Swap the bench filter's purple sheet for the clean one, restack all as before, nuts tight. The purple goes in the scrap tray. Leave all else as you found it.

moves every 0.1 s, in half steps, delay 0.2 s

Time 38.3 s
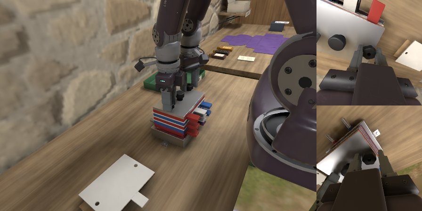C534 R524592413500600500580500560044e556474400 L505592383500600500470500405032e524477349

R502498498500386500467 L502498496498384500500
R502498498500386500500 L502498496498384500500
R502498498498386500500 L502498496498386500500
R502498498498386500500 L502498496498386500500
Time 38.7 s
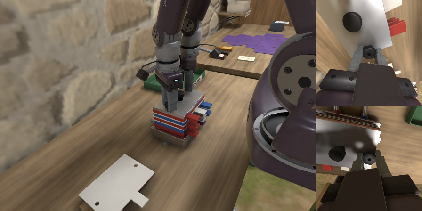C534 R524592413500600500511500599032e556474400 L505592383500600500550500413032e524477349

R502498498498386500500 L502498496498386500500
R502498498498386500500 L502498496498386500500
R502498498498386500500 L502498496498386500500
R502498498498386500500 L502498496498386500500
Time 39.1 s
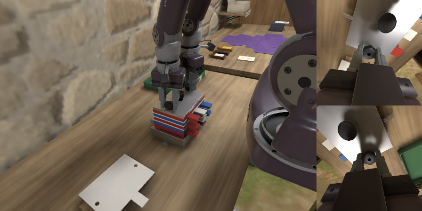C534 R524592413500600500434500575032e556474400 L505592383500600501598500479032e524477349

R502498498498384500500 L502498496498386500500
R502498498498384500500 L502498496498386500500
R502498498500386500500 L502498496498386500500
R502498498500402500512 L502498496498400500512
